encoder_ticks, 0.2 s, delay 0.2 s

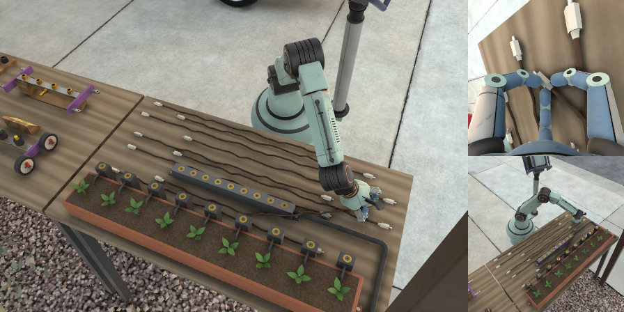R joints -36 27 90 32 60 66, 331 416 857, -37 43 -82, 54 -62 -57, 18, tips 0 -16 133, 16 7 133, -15 7 133. Torso joints 123. Base. Camera 1095 350 1908, -57 -30 -77, -43 90 -3
1641,2358,3076,2410,2736,2803,18,0,-16,133,16,7,133,-15,7,133,123,0,0,2048

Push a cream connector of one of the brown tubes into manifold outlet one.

1641,2358,3076,2413,2740,2803,12,0,-17,133,9,5,133,-11,6,133,123,0,0,2048
